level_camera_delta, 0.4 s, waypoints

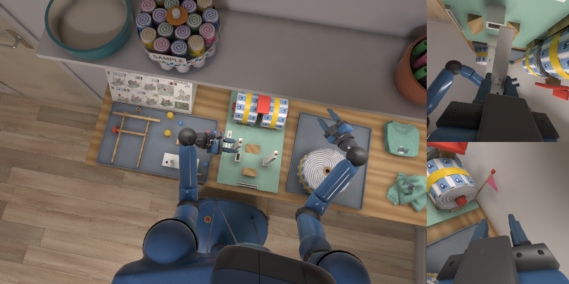R 483 1083 359, -27 43 86, 49 -70 51, 46. L 94 1117 232, 88 47 -8, 12 -7 99, 29. Base. Camera 1312, 0 98 22, 100 0 0

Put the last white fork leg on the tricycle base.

R500500500 L525514480491505494471 B500500500
